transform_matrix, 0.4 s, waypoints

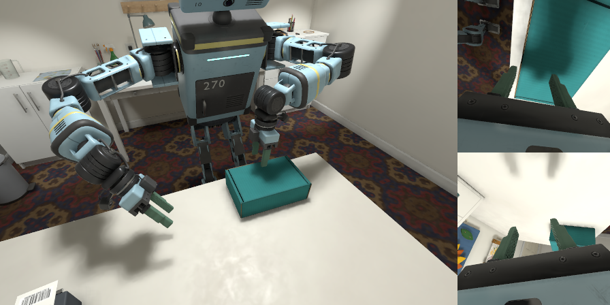R 573 -344 919, 35 55 -75, -93 11 -36, 60. L 457 -10 924, 1 -9 -100, 100 -2 1, 60. Base. Camera 954 -303 1391, -74 27 -62, 36 93 -2
right matrix: 0.118 -0.928 0.355 0.573 -0.827 0.106 0.552 -0.344 -0.550 -0.359 -0.755 0.919; gripper: 0.060
left matrix: 0.025 1.000 0.008 0.457 0.996 -0.025 -0.086 -0.010 -0.086 0.010 -0.996 0.924; gripper: 0.060
base: 0.000 0.000 0.000

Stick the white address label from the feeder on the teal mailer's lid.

right matrix: 0.127 -0.816 0.565 0.553 -0.952 0.059 0.300 -0.485 -0.278 -0.576 -0.769 0.933
left matrix: 0.025 1.000 0.009 0.457 0.996 -0.024 -0.086 -0.010 -0.086 0.011 -0.996 0.924
